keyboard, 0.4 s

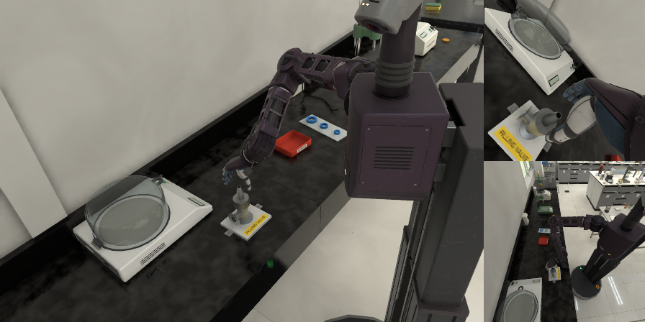R -98 805 940, 0 100 0, -86 0 51, 70, tips 13 -2 104, 18 81 106, 3 81 105, -10 81 102, -24 82 89. Base. Camera 970, -6 60 79, 99 10 0

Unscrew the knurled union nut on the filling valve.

> d2 f28 e10 x20 thumb 1 20 1 index 0 -9 2 middle 0 -5 0 ring 0 -4 0 little 0 -3 1
